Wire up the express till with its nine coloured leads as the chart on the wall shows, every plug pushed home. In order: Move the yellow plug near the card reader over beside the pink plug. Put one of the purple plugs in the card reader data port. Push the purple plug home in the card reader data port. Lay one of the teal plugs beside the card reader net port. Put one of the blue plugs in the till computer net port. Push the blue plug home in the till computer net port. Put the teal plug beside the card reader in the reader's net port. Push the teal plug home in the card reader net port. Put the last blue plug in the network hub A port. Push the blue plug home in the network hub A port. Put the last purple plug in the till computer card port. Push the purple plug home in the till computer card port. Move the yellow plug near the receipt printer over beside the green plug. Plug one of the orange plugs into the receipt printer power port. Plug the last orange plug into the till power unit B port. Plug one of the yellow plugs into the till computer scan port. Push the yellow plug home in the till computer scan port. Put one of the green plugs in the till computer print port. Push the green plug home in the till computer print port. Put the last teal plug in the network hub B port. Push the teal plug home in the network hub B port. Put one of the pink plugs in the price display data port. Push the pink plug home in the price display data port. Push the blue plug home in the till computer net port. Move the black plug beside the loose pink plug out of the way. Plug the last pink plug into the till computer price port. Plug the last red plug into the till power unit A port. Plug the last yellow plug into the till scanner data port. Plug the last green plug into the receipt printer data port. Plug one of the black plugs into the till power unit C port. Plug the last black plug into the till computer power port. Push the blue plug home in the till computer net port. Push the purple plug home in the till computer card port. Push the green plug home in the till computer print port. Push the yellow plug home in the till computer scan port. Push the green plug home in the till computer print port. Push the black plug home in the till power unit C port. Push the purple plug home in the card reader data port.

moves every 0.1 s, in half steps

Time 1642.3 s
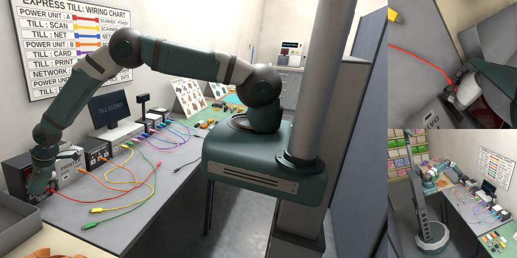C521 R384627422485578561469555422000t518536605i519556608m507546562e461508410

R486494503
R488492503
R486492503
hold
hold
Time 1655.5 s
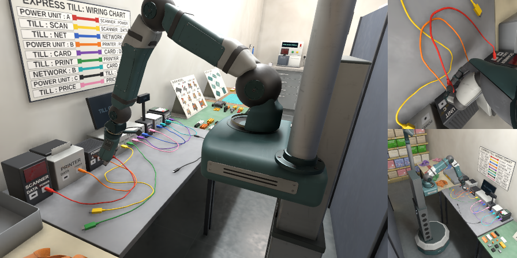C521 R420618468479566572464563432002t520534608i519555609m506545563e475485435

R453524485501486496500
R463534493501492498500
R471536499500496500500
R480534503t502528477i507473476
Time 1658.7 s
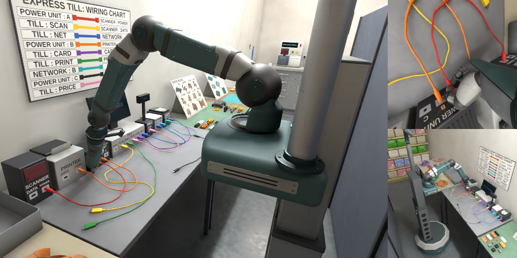C521 R406626469478569569483566427002t519534608i519555610m506545563e469498435

R496502499
R495504497
R493502498
R490500500
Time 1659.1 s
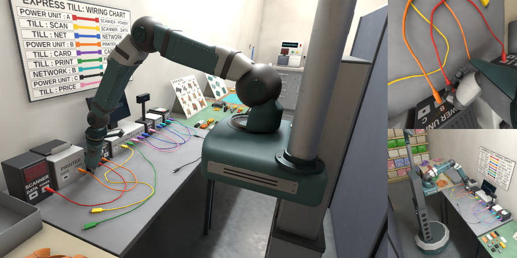C521 R406626468478569568483566427001t522534608i519554608m506545563e468499434

R489498505i507473475
R489496507
R487496507
R487498507t500530475i507473476
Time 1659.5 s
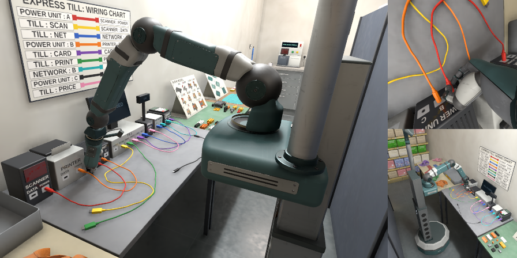C521 R405626469478570568483566427001t522534608i519554608m506545563e468500435

R485498508
R487498505
R485496506
R484494508
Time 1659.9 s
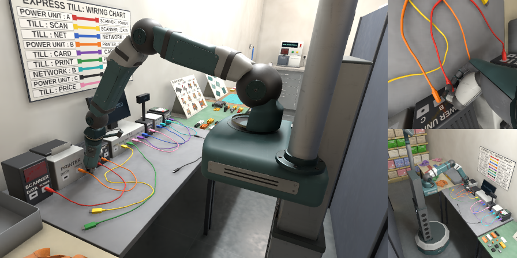C521 R405627469478570568483566427001t523534608i519554608m506545563e468500435

R484494508
R484494508
Rt498527478
R487494505
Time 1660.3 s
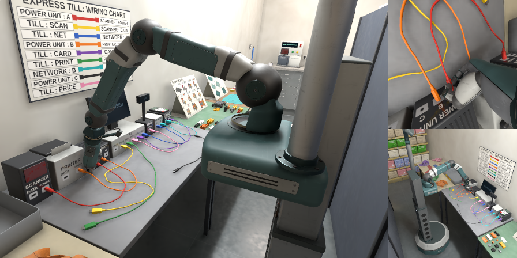C521 R404627469478570568483566427000t525536607i519555609m506545563e468501435

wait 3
Ri508472474
hold
R491494506
R491492506
R493490506
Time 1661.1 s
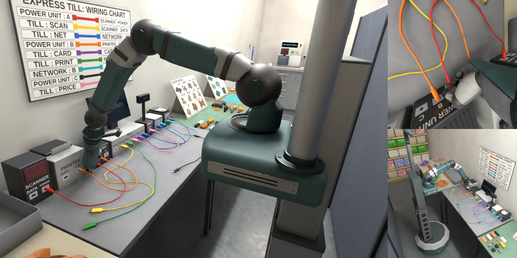C521 R404626469478570568483566427000t525536607i519555609m506545563e468501435

R495490505
R495490503
R492490502
R488494503
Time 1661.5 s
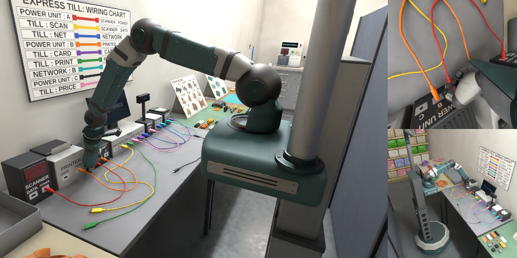C521 R404626469478570568483566427000t525536607i518556609m506545563e468500435

R487498505t496526479i508471472
R488498509
R489498513
R489494513
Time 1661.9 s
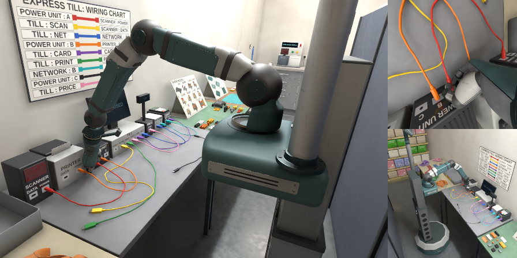C521 R404626469478570568483566427000t525536607i519555609m506545563e468501435

R486490512
R486490510
R485492508
Rt497526478i507471475
R484494508
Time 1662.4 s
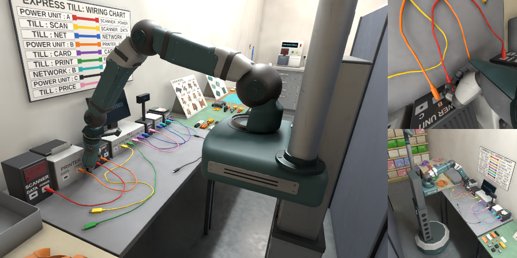C521 R403626470479570568483566427000t525537607i519556609m506545563e468501435

hold
hold
R487492507
R489490507
R487490505
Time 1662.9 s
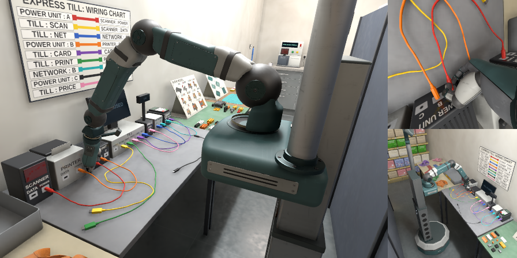C521 R403626470478570568483566427000t525537607i519556609m506545563e468501435

R485490506
R483494506
R483496506
R484496510
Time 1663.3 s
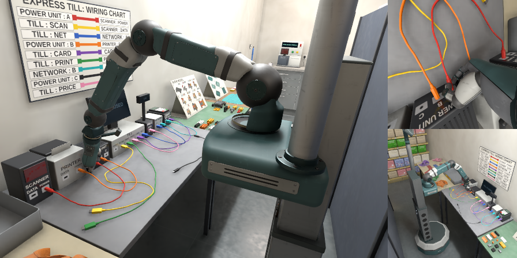C521 R403626470479570568483566427000t525537607i519556609m506545563e468501435

R485496514
R485492514
R484490512
R482490511
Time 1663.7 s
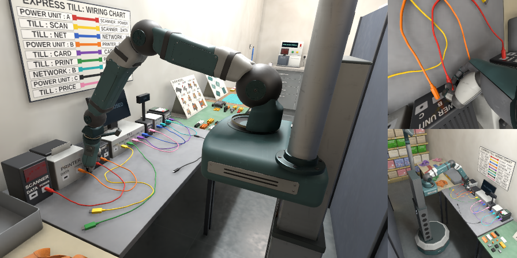C521 R403626470479570568484566427000t525537607i519556609m506545563e468501435

R482492509
hold
hold
R487494507
R491496504
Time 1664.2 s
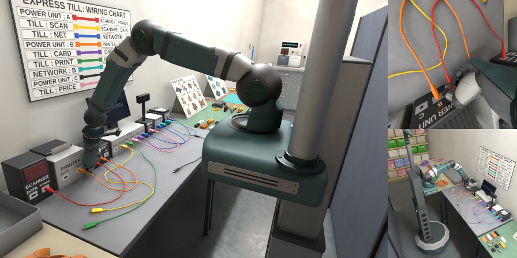C521 R403626470478570568483566427000t525537607i519556609m506545563e468501435

R496498501
R500500500
hold
R500500500
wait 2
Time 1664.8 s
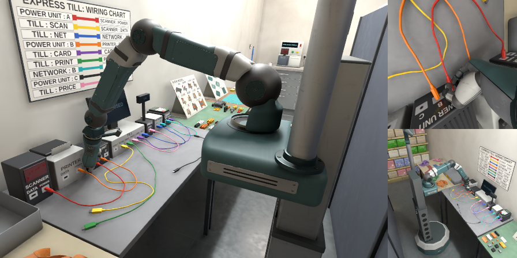C521 R403626470478569568483566427000t525537607i518556609m506545563e468501435

Rt498515490i504483489
Rt500500499i500499500
Rt500498500i500502500
Rt500496500i499505500
Rt498492501i499510499m500499503
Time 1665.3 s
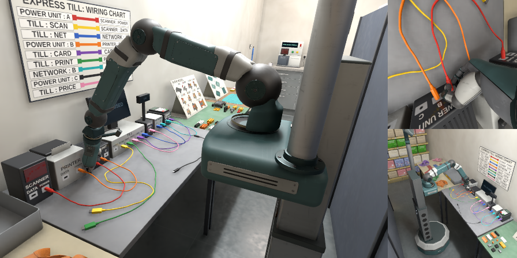C521 R403626469478569569482566427004t525533607i518559609m506545563e468500435

Rt495492501i499508499m500499506
Rt494497500i500504499
Rt495501499m500500506
Ri500499500m500500506
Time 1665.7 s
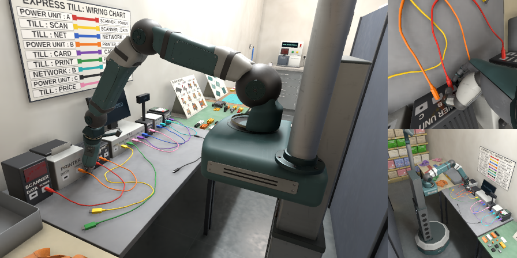C521 R403626470478569569482566427010t519529607i518565608m506544570e468501435

hold
Rt499501500
hold
Rm500500501
hold
R505494495
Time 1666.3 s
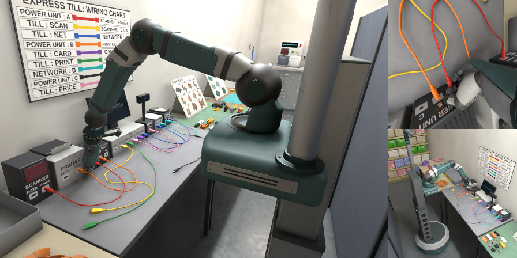C521 R403626470478569569482566427009t518530607i518564608m506544574e468501435

R510484483
R518470473
R528460470500500500500
R535458475498502500500
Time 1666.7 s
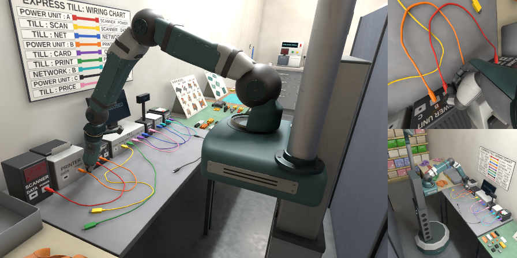C521 R407621465477570568482566427009t518530607i518564608m507544574e470493432

R541460482498504500500
R547466490498510500500
R556474500496518501500
R567476512492530502500
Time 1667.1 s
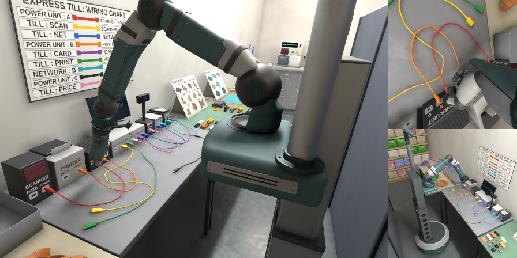C521 R417613462482571568476564427009t518530607i518564608m507544574e475482431

R582470523490544502500
R590464531487558505500
R593460541485570508500
R590458548484578508500
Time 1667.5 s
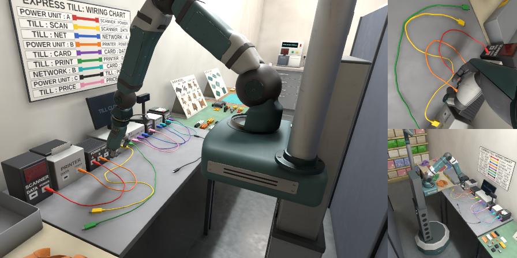C521 R434607467502575566450558435009t518530607i518564608m507544574e485472434

R591458549484580510500
R591458551484580510500
R593456551486580510500
R594456553486580512500
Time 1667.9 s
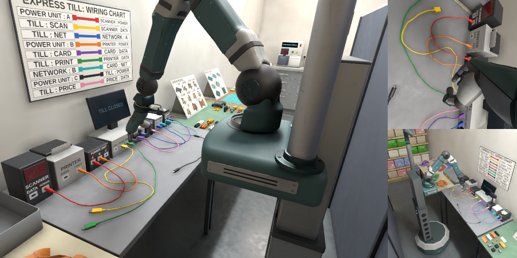C521 R457597477532585543414545475009t518530607i518564608m507544574e499462439

R596458554486580512500
R598458554488580511500
R600458553488578511500
R600458553491578513500
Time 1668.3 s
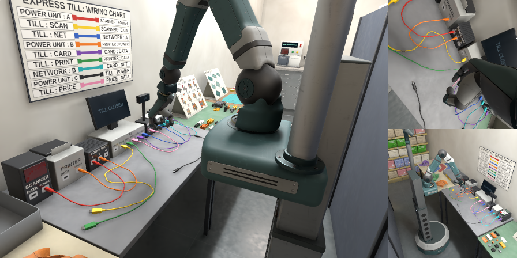C521 R475589484540590516409537519009t518530607i518564608m507544574e514455440

R600460553493576512500
R599462549493572512500
R594464545495566512500
R581470537496556509500
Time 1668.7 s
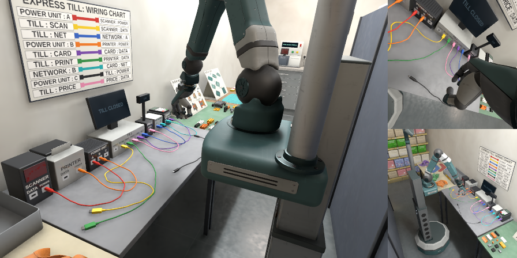C521 R497580494531594487433531567009t518530607i518564608m507544574e526450438

R565476529498542507500
R542486518499526502500
R521494509498510500500
hold
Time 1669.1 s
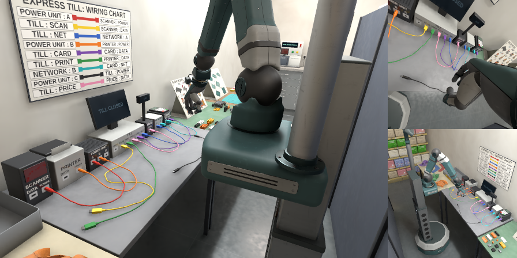C521 R505577497524595480448530580009t518530607i518564608m507544574e531448437

hold
hold
B500500501
B500500505
